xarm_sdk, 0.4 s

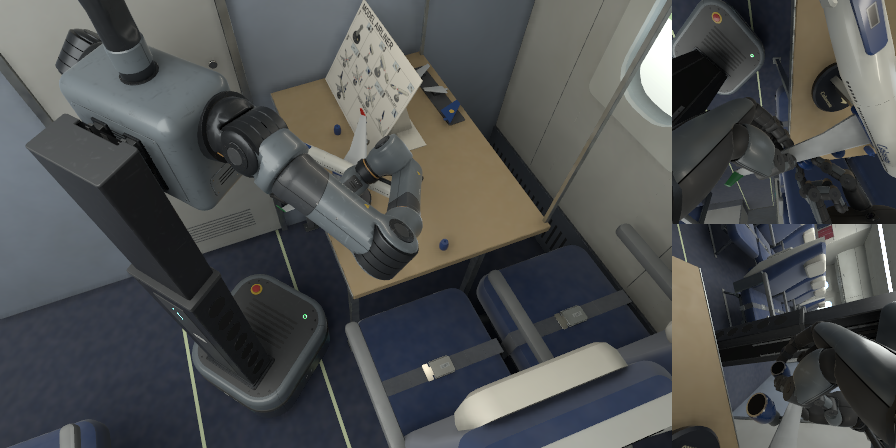R 228 -243 972, -5 57 -82, -98 13 15, 2, tips 17 39 120, 26 71 124, 6 45 64, -14 43 56. L 223 -168 982, -5 -99 -16, 7 -17 98, 7, tips 17 -35 124, 24 -58 125, 6 -59 125, -13 -40 67. Base. Camera -320 -660 1939, 44 33 -84, 52 -85 -6
right.set_servo_cartesian([227.6, -243.2, 971.8, 169.8, 33.5, -103.3])
right.set_gripper_position(19)
right.move_thumb(17.1, 39.1, 120.5)
right.move_index(25.7, 71.1, 124.3)
right.move_middle(5.6, 44.5, 63.7)
right.move_ring(-13.5, 42.5, 56.5)
left.set_servo_cartesian([223.1, -168.0, 982.4, 99.4, 4.1, -2.1])
left.set_gripper_position(63)
left.move_thumb(17.1, -35.1, 124.0)
left.move_index(24.5, -58.3, 125.1)
left.move_middle(5.6, -59.3, 124.6)
left.move_ring(-13.1, -40.4, 66.8)
base.move(0.0, 0.0, 0.0)

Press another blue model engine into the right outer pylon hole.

right.set_servo_cartesian([227.3, -243.3, 971.9, 169.8, 33.5, -103.3])
right.set_gripper_position(0)
right.move_thumb(26.8, 76.0, 97.5)
right.move_index(22.5, 10.4, 80.6)
right.move_middle(5.6, 44.6, 63.6)
right.move_ring(-13.4, 42.2, 57.0)
left.set_servo_cartesian([222.6, -167.6, 983.0, 99.4, 4.1, -2.1])
left.set_gripper_position(3)
left.move_thumb(18.0, -48.7, 120.4)
left.move_index(23.2, -47.8, 122.8)
left.move_middle(5.6, -51.8, 123.0)
left.move_ring(-13.3, -40.3, 66.9)
